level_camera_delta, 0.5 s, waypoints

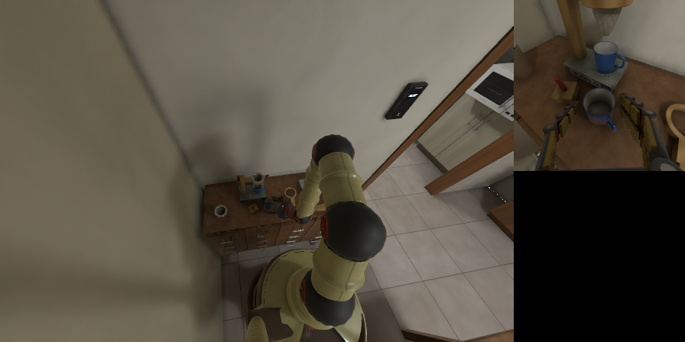R 78 977 458, -50 68 53, 72 0 69, 84. Camera 1020, 0 81 59, 100 0 0

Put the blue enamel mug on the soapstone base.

R500500500500500500464
